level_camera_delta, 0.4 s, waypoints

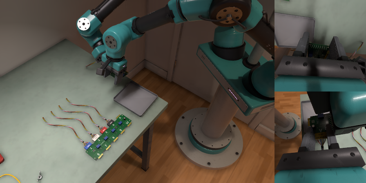R -101 666 688, 57 55 -61, -63 -19 -76, 29. L -105 669 625, -16 98 -11, -78 -6 62, 51. Camera 799, 0 78 63, 100 0 0

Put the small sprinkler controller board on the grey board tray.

R494500502499497499471 L497501504501496501490
